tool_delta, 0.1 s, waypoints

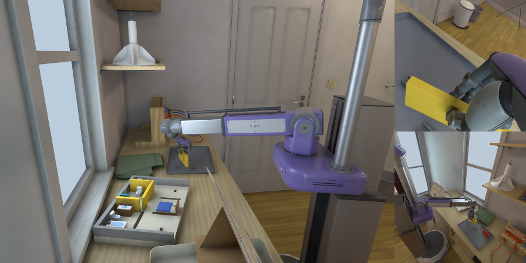R -75 569 1372, -9 97 24, 94 0 34, 9, tips 15 33 122, 24 57 122, 6 58 123, -8 29 72, -17 31 64. Base. Camera 1471, 0 30 95, 100 -1 0

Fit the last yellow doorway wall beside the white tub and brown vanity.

R507500473500500499491t501506498i499497499m500497499r500500499l501500500 B500500500
